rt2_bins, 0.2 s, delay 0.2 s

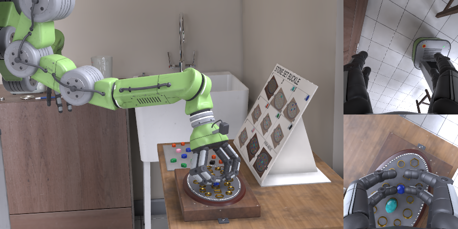R 355 -590 56, 3 -42 -91, -100 -8 1, 12, tips 18 -14 130, 18 14 130, -18 14 131, -18 -14 131. L 277 426 87, 0 0 -100, 0 -100 0, 126, tips 18 74 147, 18 -74 147, -18 -74 147, -18 74 147. Base. Camera -367 -1688 541, 46 86 -23, 87 -48 -4

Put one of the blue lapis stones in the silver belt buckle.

0 128 128 128 128 128 128 231 128 128 128 128 128 128 128 128 128 128 128 128 128 128 128 128 128 128 0 128 128 128 128 128 128 128 128 128 128 128 128 128 128 128
